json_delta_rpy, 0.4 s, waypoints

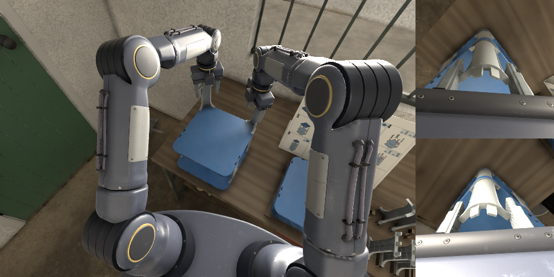R 556 -44 263, 0 -1 -100, -88 -47 0, 67. L 616 149 263, 1 0 -100, 47 -88 0, 67. Base. Camera 41 16 835, 53 12 -84, 22 -98 0

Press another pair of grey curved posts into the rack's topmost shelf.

{"right": {"position": {"x": 0.0, "y": 0.0, "z": -8.0}, "rotation": {"roll": 0.3, "pitch": 0.3, "yaw": -0.1}, "grip": 0.52}, "left": {"position": {"x": 0.0, "y": 0.0, "z": -6.0}, "rotation": {"roll": -0.2, "pitch": 0.5, "yaw": -0.4}, "grip": 0.52}, "base": {"forward": -0.1, "left": 0.3, "turn_left": 0.1}}
